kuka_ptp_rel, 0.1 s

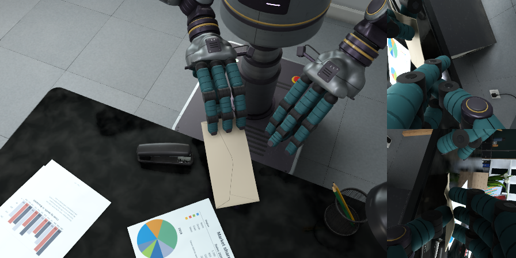R joints 48 89 16 130 -46 -63 -68, 525 37 86, 74 56 -37, 29 23 93, 0, tips 0 -13 233, 37 8 234, 0 15 236, -37 8 234. L joints 41 61 1 141 -30 -54 -51, 476 194 70, 59 -32 -74, -65 35 -67, 0, tips 0 -26 228, 37 -14 248, 0 -50 253, -37 -15 249. Torso joints 224. Camera 1064 190 900, -50 -22 -84, -41 91 0

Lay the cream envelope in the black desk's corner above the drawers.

R: PTP_REL {A1 1.30, A2 -3.24, A3 2.76, A4 2.44, A5 2.92, A6 3.12, A7 -1.92}
L: PTP_REL {A1 -0.02, A2 -0.07, A3 0.01, A4 0.09, A5 0.02, A6 -0.03, A7 -0.02}
L: SET_middle({middle_x 0.0, middle_y -8.1, middle_z 1.0})
